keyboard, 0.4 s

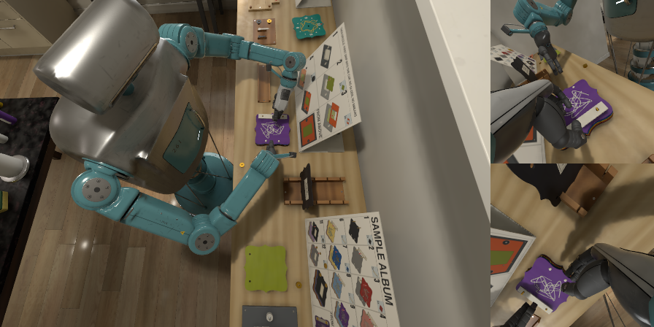R 50 807 340, 12 41 91, -5 91 -40, 14, tips 15 32 125, 21 61 125, 4 61 125. L 69 841 508, -25 97 1, 7 1 100, 18, tips 17 -24 106, 17 -70 107, 6 -44 74. Base. Camera 1718, -6 95 32, 100 6 0

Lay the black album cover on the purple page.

R> x1 L> z22 thumb 2 18 17 index 1 -22 17 middle -1 -9 32
